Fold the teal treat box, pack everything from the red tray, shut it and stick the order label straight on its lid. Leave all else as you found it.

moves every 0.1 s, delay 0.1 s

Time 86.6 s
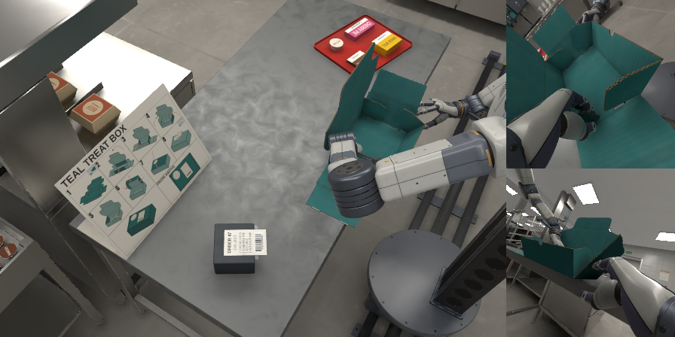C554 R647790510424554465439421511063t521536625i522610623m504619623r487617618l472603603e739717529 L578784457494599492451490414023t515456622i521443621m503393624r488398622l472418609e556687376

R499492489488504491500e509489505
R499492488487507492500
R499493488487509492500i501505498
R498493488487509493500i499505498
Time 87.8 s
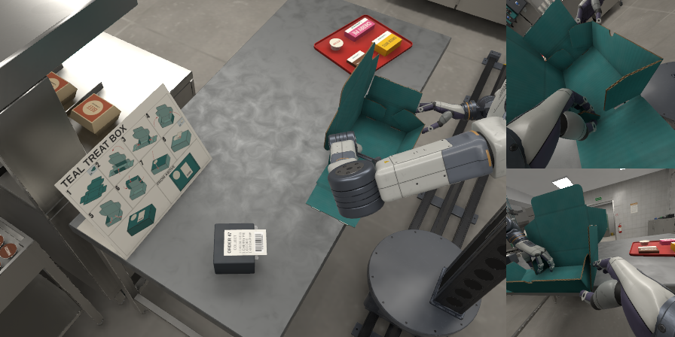C554 R643779498431556454431468565066t521536625i523616620m504619624r487617618l472605602e752709523 L578784457494599492451490414023t515456622i521443621m503393624r488398622l472418609e556687376

R478492505490502498500i504504498
R480491507494501500500i500504498
R488494505502501504500t500501499i495501499
R495497501508501508500t500503498i493498501
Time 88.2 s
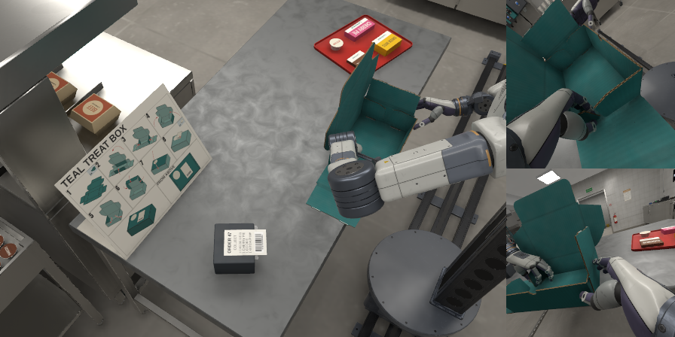C554 R635775499430551450433477571070t520534625i525620617m504619624r487617618l472605602e750712522 L578784458494599492451490414023t515456622i521443621m503393624r488398622l472418609e556687376

R499499499511501511500t501505498i493497502
R500500499511501512500t501506497
R501500499511501511500t501507498i501495503
R500500500511501511500
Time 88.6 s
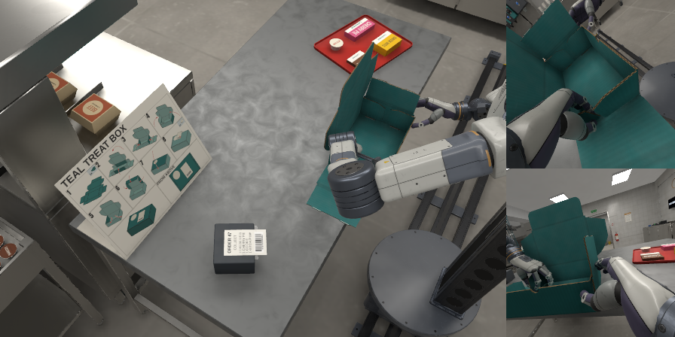C554 R635775499421546459440457567066t521537624i517618618m504619624r487617618l472605602e749715521 L578784457494599492451490414023t515456622i521443621m503393624r488398622l472418609e556687376

R499499500511501512500
R499499500511500511500
R499498500512499507500
R498498500513498503500
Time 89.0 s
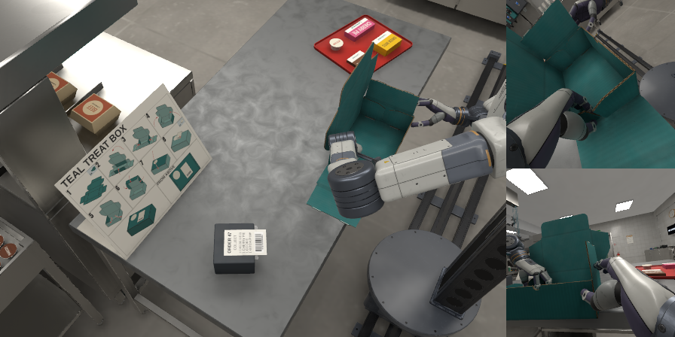C554 R635774499414539466449437559062t521539623i518614620m504619624r487617618l472605602e746718518 L578784457494599492451490414023t515456622i521443621m503393624r488398622l472418609e556687376

R498498499514497499500
R498498499514496496500
R497498499512496493500t499498501i506502499
R497498499511495491500t498497501i507504499
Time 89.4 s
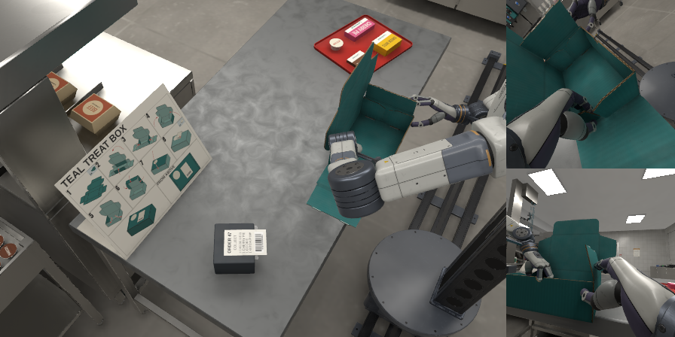C554 R635773499416546471445428544062t521539623i517614620m504619624r487617618l472605602e747718519 L578784458494599492451490414023t515456622i521443621m503393624r488398622l472418609e556687376

R496498498510495489500t497496501i507504498
R496499498509495488500t497495501i507501500
R496499498508496487500t498496501i507497502
R496499498508497486500t499498501
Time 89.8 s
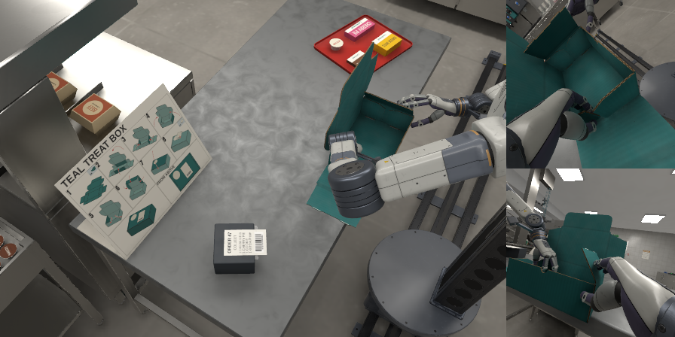C554 R634773499426561474433432530069t519534625i523618618m504619624r487617618l472605602e749714521 L578784458494599492451490414023t515456622i521443621m503393624r488398622l472418609e556687376

R496499498507498486500t500501500i504496502
R496500498507498486500t501503500i500496502
R497500498506498486500t502504499i496496502
R497500498506499486500t502507498i493495502
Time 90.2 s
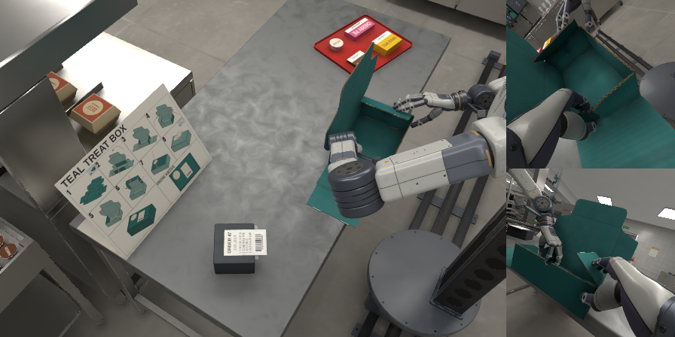C554 R633772498439576480421443522069t519533625i526616620m504619623r487617618l472605602e753713515 L578784458494599492451490414023t515456622i521443621m503393624r488398622l472418609e556687376

Rt502508498i493495502m500499500
Rt502508498i493496502m500498500
R500502501500499498500i496498501m501497500
Rt501504498i500499500
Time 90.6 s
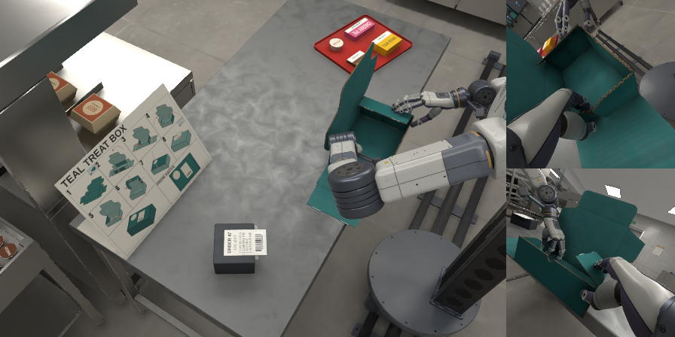C554 R633772498446582483416449519063t521538624i518614620m503619623r487617618l472605602e755715504 L578784457494599492451490414023t515456622i521443621m502392624r488398622l472418609e556687376

Rt500501499i506502499m502497501
hold
R499502500499500498500
R498502499501500494500t498495502i501496503m499499502
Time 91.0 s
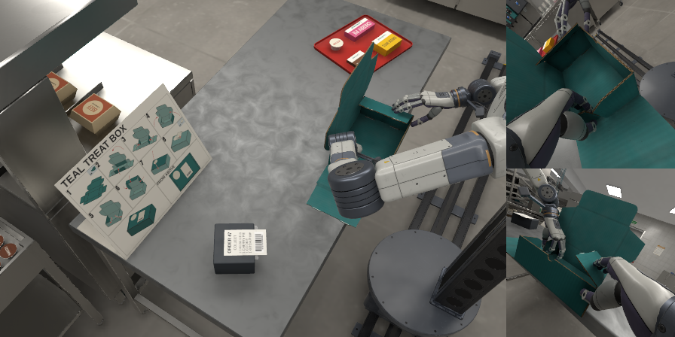C554 R633772498447583483416449518064t522539624i522617619m505619622r487617618l472605602e755715505 L578784457494600492451490414023t515456622i521443621m503393624r488398622l472418609e556687376

R498501498504500489500t497492503m498498503e496513455
R498501498505498486500t496491503m498497503
R500501499506496486500t499499500i499496502m498496502
R503502503507492490500t501504499i499499501m500495501
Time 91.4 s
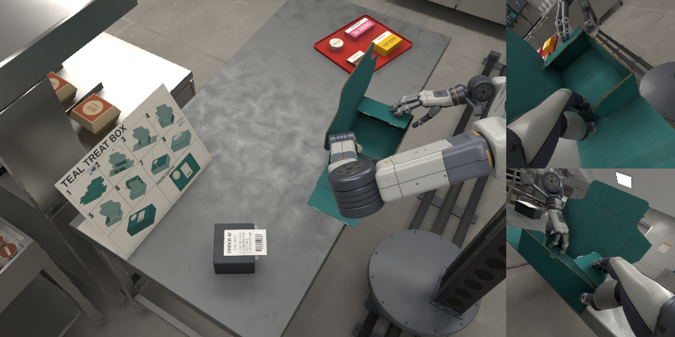C554 R633772498458590488410460515071t519530627i523613621m502619624r487617618l472605602e754719492 L578784457494599492451490414023t515456622i521443621m502392624r488398622l472418609e556687376

R504502503504492495500i500503499m502498500
R502503502t501503499i500504498m505499499
Ri500504497m506499499
Ri500504497m507496500
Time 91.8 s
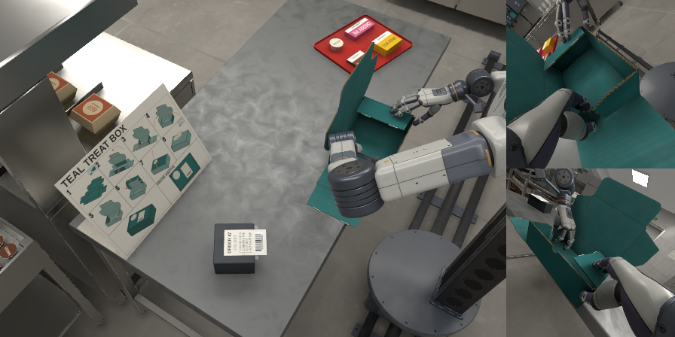C554 R635772499464593490407464506068t520535625i522616620m504621622r487617618l472605602e754719494 L578784458494599492451490414023t516456622i521442621m503393624r488398622l472418609e556687376

R499500500500500500500i500504498m504493502 L499500500500500500500
Ri500497502m501491504
Ri500496503m497494504
Rt500502499i500497501m493495503
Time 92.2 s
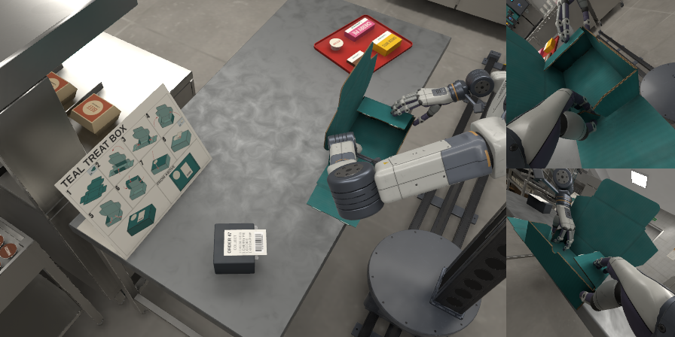C554 R634772499463592491407463506068t521534625i522617619m508618623r487617618l472605602e754719494 L578784458495600493451491413024t516456622i521442621m502391625r488398622l472418609e556688375

Rt500504499m493495503
Rt500505498m493494502
L499502500
R502502499500497497500t499504499i500504498m499497500 L499504500498500500500
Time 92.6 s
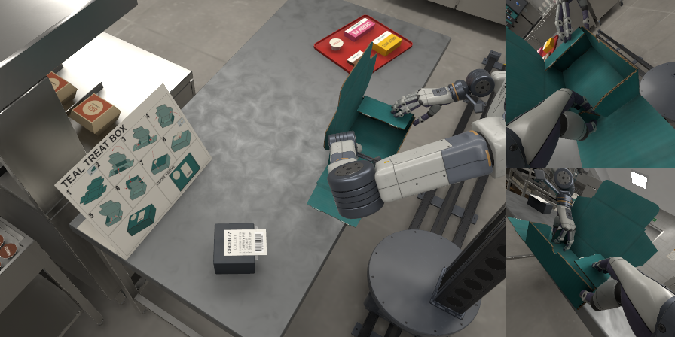C554 R634772499463592491407463506062t521537624i522612622m501617625r487617618l472605602e754719495 L578784458494600492451490414024t516456622i521442621m502390625r488398622l472418609e556687376

R505502498501493495500t499502500m503500499 L499507499496501501500
R506501500503489495500t499500501m507501498 L498508498
R505501503505485497500t500497501
R503501505505483498500i500504498m507498500
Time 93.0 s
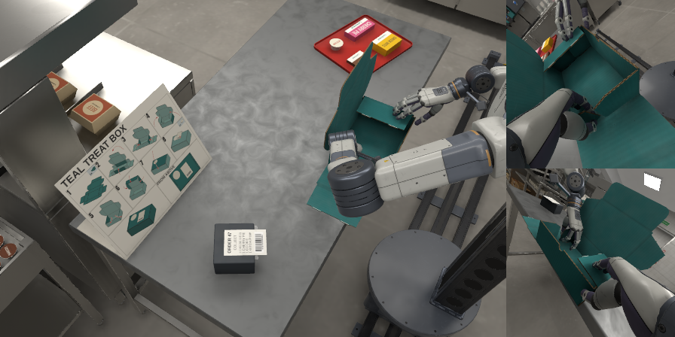C554 R637772499468594490406467493064t520538624i522614621m504619622r487617618l472605602e754717502 L578784458494599491450489414024t516456622i522442621m502390624r488398622l472418609e556687377

R501501505503485498500i501504498m504497502
Ri501504497m501496503
R499501501i501500500m497496504
Ri500499501m493496503
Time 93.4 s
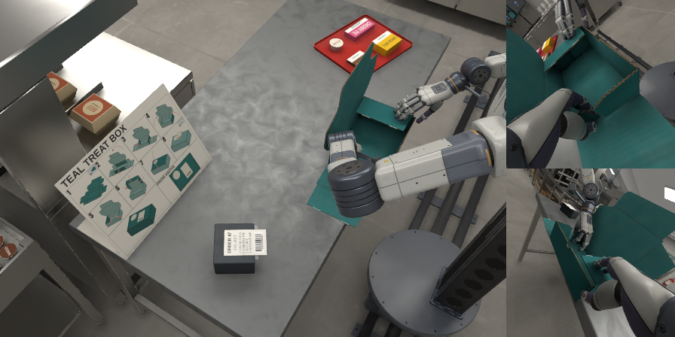C554 R637771500471595489408469477067t520536625i522617619m508619623r487617618l472605602e751712521 L578784458494599491450490414024t516456622i522442621m502390624r488398622l472418609e556687376

R499500500500500500500m493495503 L499500500500500500500
Rm493494501
Rm496497500
Ri500499500m499501498
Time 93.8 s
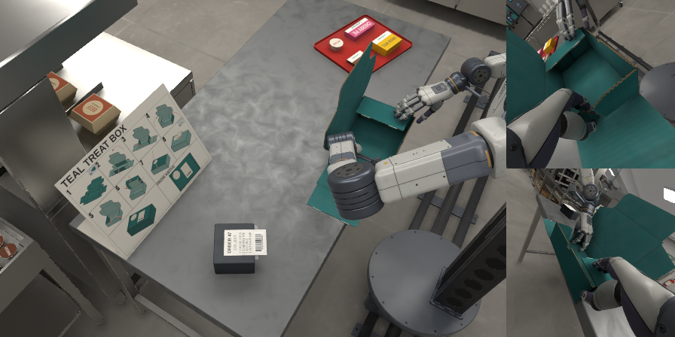C554 R637771500470595489408468476065t520536625i523617619m500616625r487617618l472605602e751711521 L578784457495600492450491414024t516456622i522442621m502390625r488398622l472418609e556688375

Rm503503497
Rm507503497
R499501501i500498501m507503498 L500502500
R499503502501499499500i499496502m507501501 L500504499
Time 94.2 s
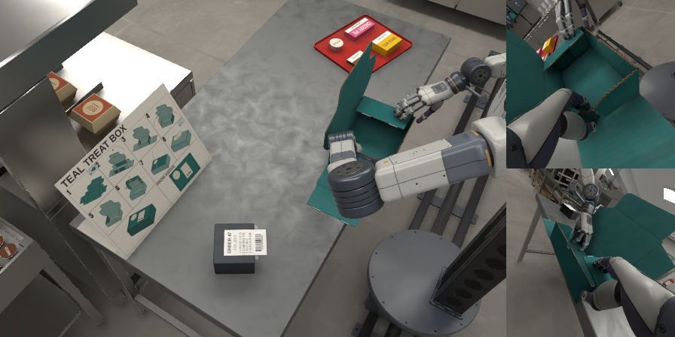C554 R637771500470595489408469476067t520536625i523616619m505620621r487617618l472605602e751711521 L578784458494599492450490414024t516456622i522442621m502390625r488398622l472418609e556687376

R499504504501497499500m503496503 L500505497
R499504506502491499500i498496502m499496503 L500506497
R497502507502486499500i498496502m494496503 L500505498m500502501
R496501507502484499500i499496502m493495503
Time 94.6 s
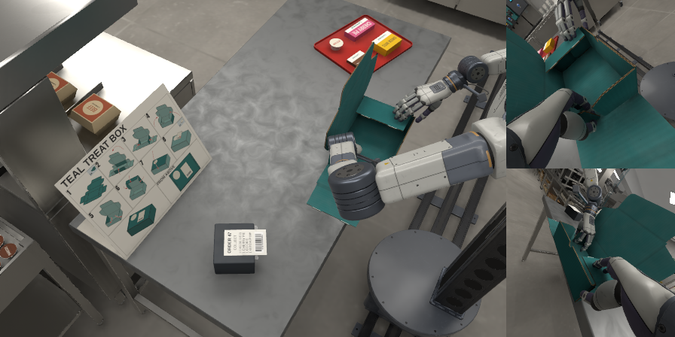C554 R637772501472595489410469468066t520536625i521614621m507620623r487617618l472605602e749709527 L578785457494600493450491414025t515456622i521442621m502389624r488398622l472418609e557688375

R494501507502486498500i500496502m493494503
R487501507501492496500i501499501m494495502
R479502507499499495500i503503499m497496501
R477502506499499494500i503507496m501499499
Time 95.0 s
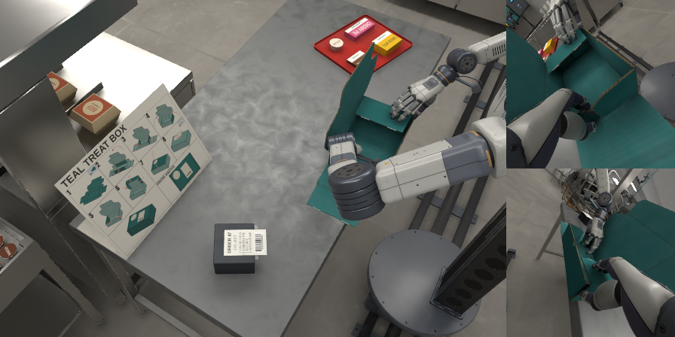C554 R633772504476596487416473453063t520536625i522611622m500617625r487617618l472605602e739704542 L578785457495600493450491414025t515456622i521442621m502390624r488398622l472418609e557688375

R478503506501495493500i501506497m504502498
R481503505503492493500t501504499m507504497
R484503503504489494500t501507498i499502499m507503498
R489503501505488495500t501511497
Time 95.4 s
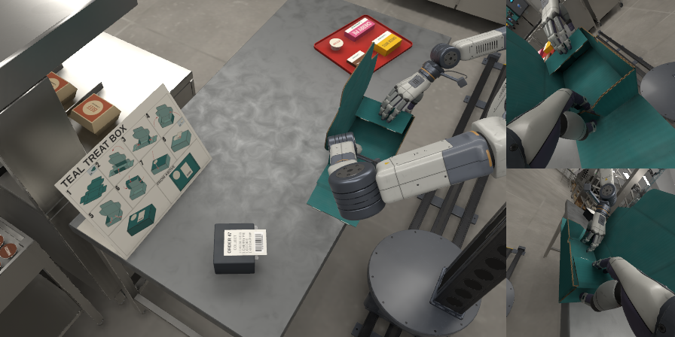C554 R626773506485598487418481446070t520532626i523615620m506620621r487617618l472605602e730711543 L578785457495600493450491414024t515456622i521442621m502390624r488398622l472418609e557688375

R494503499505489495500t501514496i499504498m500498502
R496502498504489496500t501516495i498504497m495496503
R496502497503489496500
R496502497503489496500t499502500i500498501m495495503
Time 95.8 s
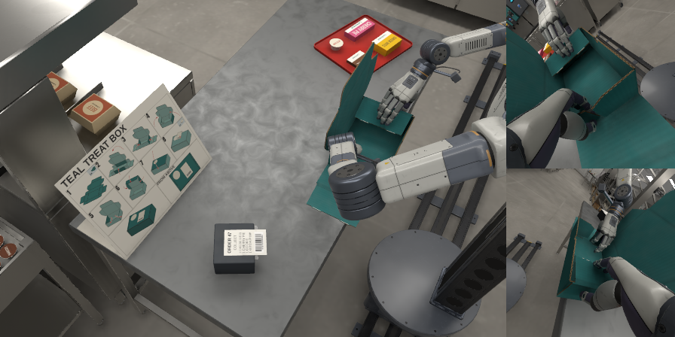C554 R624773507492599492427489432068t521536625i521617619m505621622r487617618l472605602e722713546 L578785457494600493450491414024t515456622i521442621m502390624r488398622l472418609e557688375

R496501496504489497500i501500500m496493503
R496501496504489497500t498501501m499492503
R497502496504489497500m502494501
R498502497503490497500t498505498m506496500
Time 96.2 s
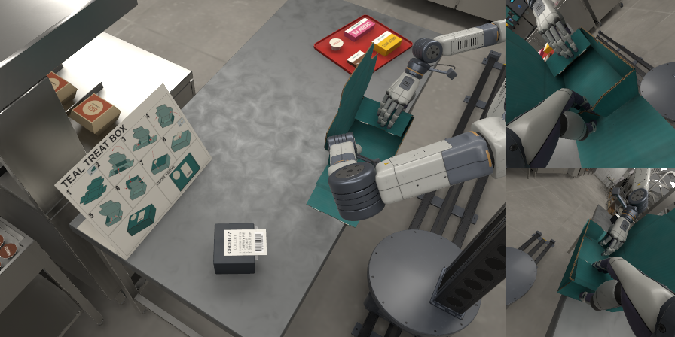C554 R623774506497600497439496421067t520533626i522614621m500616625r487617618l472605602e716714547 L578785457495600493450492414024t515456622i521442621m502390624r488398622l472418609e557688375

R498502497503491497500t499508497m507500499
hold
hold
R498501498500499499500
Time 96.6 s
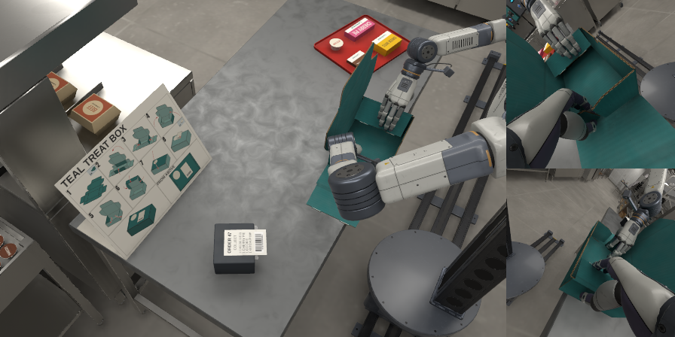C554 R623774506500600500446500416067t520533625i522614621m507616623r487617618l472605602e711715548 L578785457495600493450491414024t515456622i521442621m502391624r488398622l472418609e557688375

hold
hold
Rt499505499i500493503m496490502r501492503l501495503
Rt499507499i500494503m497489503r500489504l500494503
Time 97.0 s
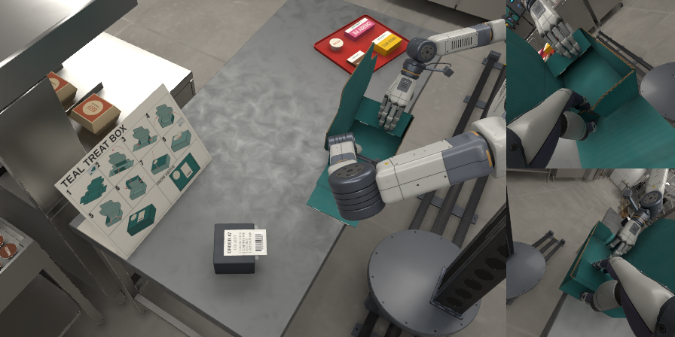C554 R623774506501600500447501415066t520533625i522614621m507616623r487616618l472605602e711715548 L578785457495600493450491414024t515456622i521442621m502391624r488398622l472418609e557688375

Rt499509498i500491504r499489504l500494503
Rt500512496i501491503r499489503
Rt500515495i501489503r500489502l501497502
Rt501517494i501494502m499495501r501490502
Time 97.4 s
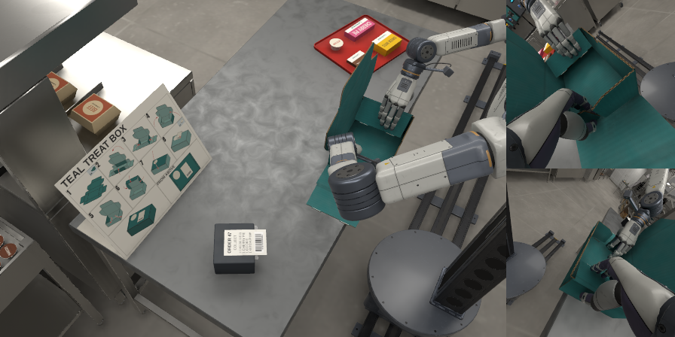C554 R623774506501600500447501415056t520534625i522602625m504607626r486602623l472598606e711715548 L578785457495600493450491414024t515456622i521442621m502391624r488398622l472418609e557688375

Rt500516495i501498500r501489501l500499500
Rt499515496r501490501
hold
hold
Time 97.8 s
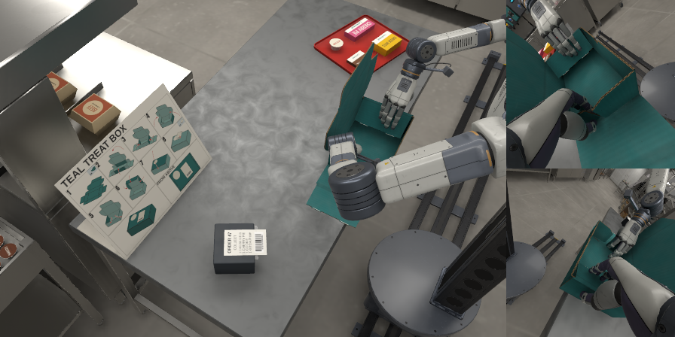C554 R623774506501600500447501415050t520535625i523597627m503603626r487593624l473593608e711715548 L578785457495600493450491414024t515456622i521442621m502391624r488398622l472418609e557688375

R498500497
Rt496500499i500499500r500497499
R497501498t494498499i501499500
R495504502500498500500t493496499i501499500
R494509507500497500500t495500499
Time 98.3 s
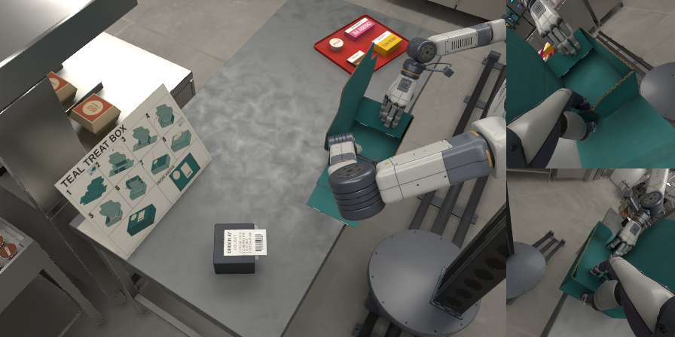C554 R623774506501600500447501415051t517532625i523593628m503603626r487590623l473593608e711715548 L578785457495600493450492414024t515456622i521442621m502391624r488398622l472418609e557688375

R496513507t498506498i500501500r500499500
R498514504500499500500t502508498i500501500
R500512501t504506500r500498500
R500509500t505508499i500498500
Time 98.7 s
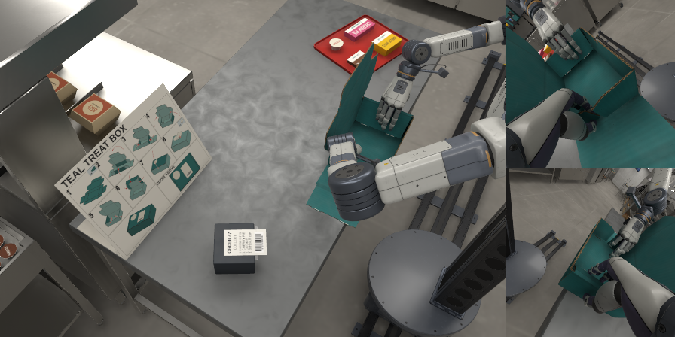C554 R622778508501600500450500413049t513535624i524594628m503603626r487590623l473593608e709717547 L578785457495600493450492414024t515456622i521442621m502390624r488398622l472418609e557688375

Rt505512497i500496501r500498499
hold
R499500500t503509497i500496501 L499500500500500500500
R499500500r500498500
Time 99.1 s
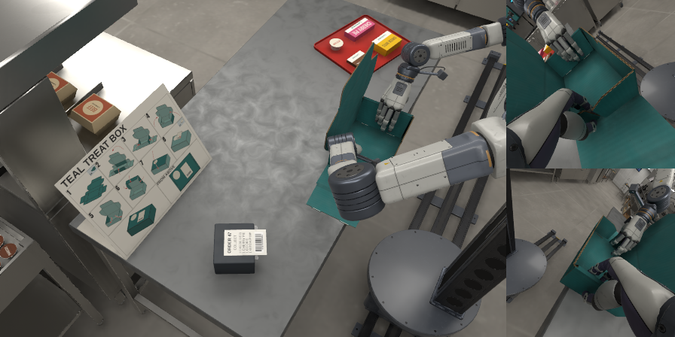C554 R622780508500600500450500413045t517538624i524592628m503603626r487589622l473593608e709717546 L578785457495600493450492414024t515456622i521442621m502391624r488398622l472418609e557688375

R499500499t501506498i500496501
hold
hold
R499500498500500501500 L501504500497500501500
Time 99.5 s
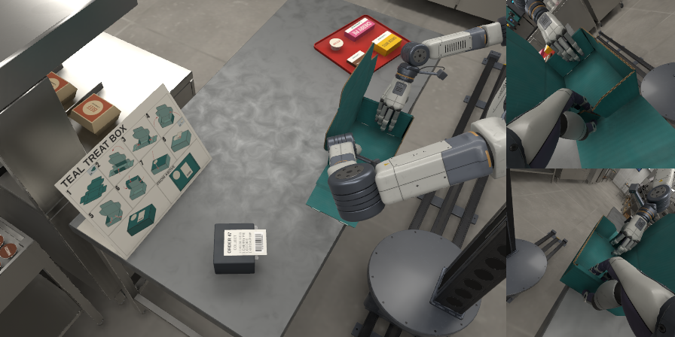C554 R622780508501600500450500413043t518539623i525591628m503603626r487588622l473594608e709717546 L577785457495600494450492414024t515456622i521442621m502391625r488398622l472418609e557688374

R499501496 L501507500494500501500
Rt499499500 Lm500499501
Rt499501499i500496500 L500508498496500501500
Rt500503499 L500508497
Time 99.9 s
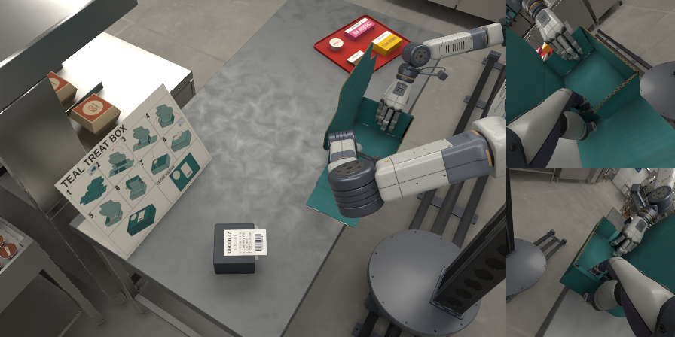C554 R622780507500600500450500413045t517537624i524591628m503603626r487588622l473594607e709717546 L578784458494599491451489414023t515456622i521442621m502393624r488398622l472418609e556688376

Rt500505498
Rt500508498i497505499m501495500r500494499l500499500
Rt500510497i495502499m500489501r500491499
Rt501512497i495504499m500489501r500489499
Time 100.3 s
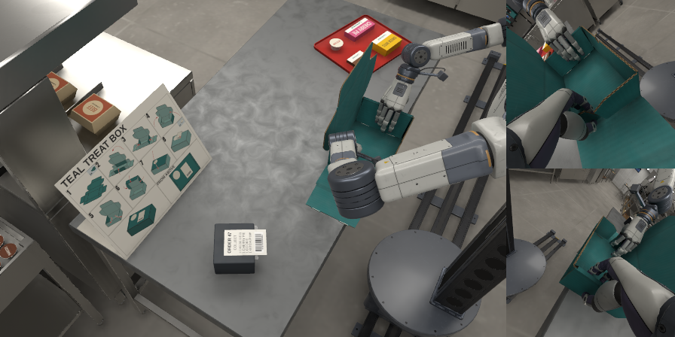C554 R621780507500600500450500413046t516535624i524591628m503602626r487586622l473593608e709717546 L578784458494599491451490414024t516456622i521442621m503392625r488398622l472418609e556688376

Rt501513496i498499499m500489500r500489499
Rt501513496i501497500m500489499r501490499
Ri502495500m500489499r501490498
Ri501494500m500491498r501490498
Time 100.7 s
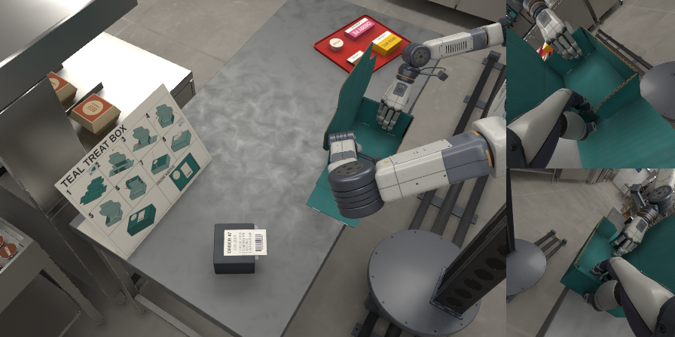C554 R622780507500600500450500413037t516537624i520591627m504587627r487580621l473589609e709717546 L578784458494599491451490414023t516456622i521442621m503393625r488398622l472418609e556688376

Ri501495500r501491499
hold
hold
hold
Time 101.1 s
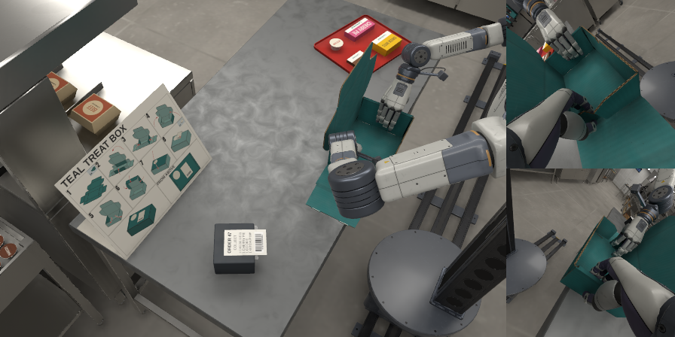C554 R622780507500600500450500413029t516538624i521585627m504578625r488575621l473589609e709717546 L578784458494599491451490414023t516456622i521442621m503393625r488398622l472418609e556688376

R498504499
R498508499
R499510498
R499511498
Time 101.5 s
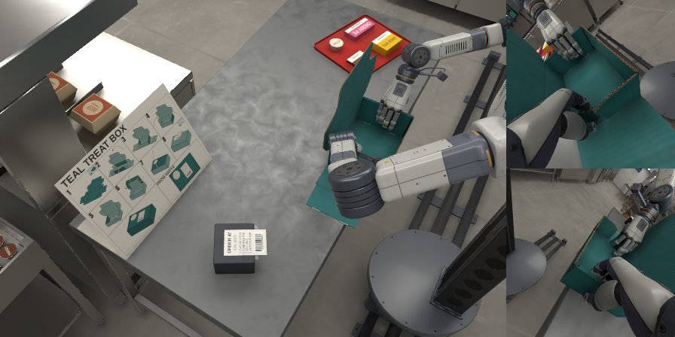C554 R622781507500600500450500413028t516538624i522585627m504578625r488574621l473589609e709718546 L578784458494599491451490414023t515456622i521442621m502393625r488398622l472418609e556688376

Rt498501500i500496499r498508501
R499507499t499503499r497510501
Rt499506498i500496499m501499501r497510501
Ri499496499r499502500
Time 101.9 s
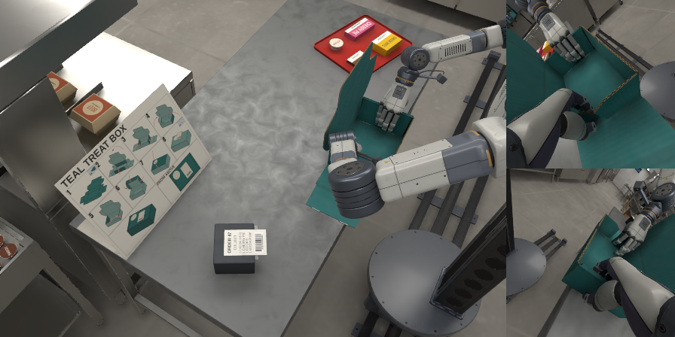C554 R622783507500600500450500413030t514535624i522581626m504579625r487580622l473590609e709719545 L578784458494599492451490414023t515456622i521442621m502393625r488398622l472418609e556688376

Rt501497500i499494499m500501500r502495500l499496500
R498501499i500499500m500499500l500495500
Rt502514495i500493499m500495499r501491500l500488500
Rt504532486i500485498m500490498
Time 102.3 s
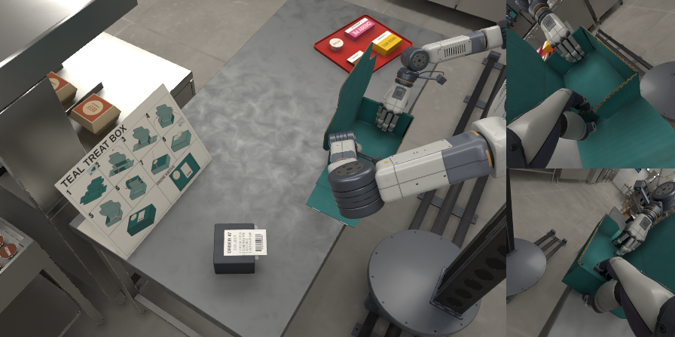C554 R622784506500600500450500413031t515533624i521578625m504579625r487580622l473584611e708719545 L578784458494599491451490414023t515456622i521442621m503392625r488398622l472418609e556688376

R499501501t506542476i499478495m500488496
Rt506540477m500490497r500494499
R499500500t505538478m500490497r501493498l500499499
Rt505536479m500491498
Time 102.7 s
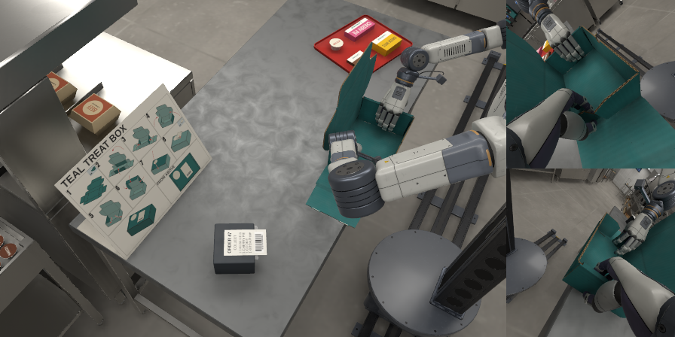C554 R622784507500600500450500413021t515538623i521574625m504575624r487574622l473576610e708719545 L578784458494599491451489414023t515456622i521442621m503393625r488398622l472418609e556688376

R498499500i500484496r500494499
Rt505532481
R497498500t505533481i500484496m500493499r500496500l500498500
R497498500r500496500l500497500
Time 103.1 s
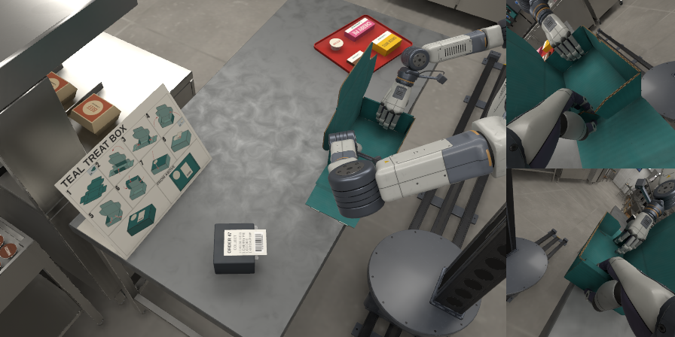C554 R623784508500600500450500413010t515544621i521569624m504569623r488569621l473575609e709718545 L578784458494599491451489414023t515456622i521442621m503393625r488398622l472418609e556688376

R497498500i499485496m500494499r500496499
R497497499t504530482i499486495m500494498r500495499l500497500
R497497500t503529483i499485495
R497498500m501493498l500498500
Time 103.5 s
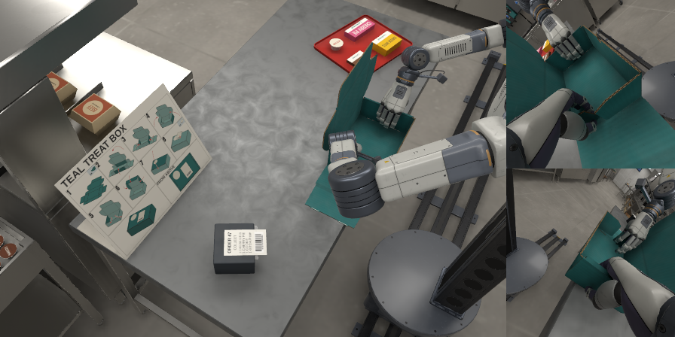C554 R623785509500600500450500413004t516548620i521566624m504567624r487567621l473571609e709718546 L578784458494599491451489414023t515456622i521442621m503394625r488398622l472418609e556688376

R497498501t503530482i500484495m501492498r501494499l500498500
Ri500483495
hold
Rm500491497r500493498
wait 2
R497501501
R497503502
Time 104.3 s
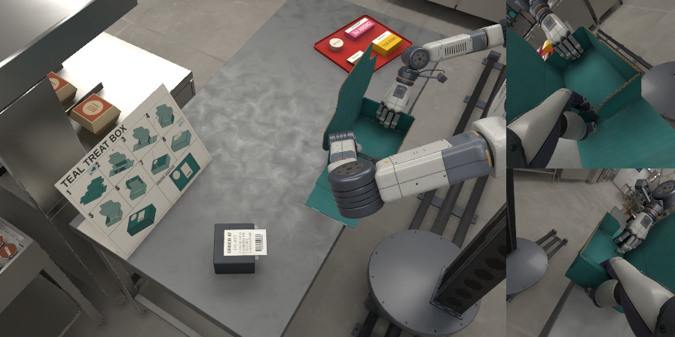C554 R623784509500600500451500413003t516548621i522566625m504567624r487566621l473569609e709718546 L578784458494599491451489414023t515456622i521442621m503393625r488398622l472418609e556688376

R497505502
R497508502
R497509502
R497511502t505532479i498482494m500492497r501495499
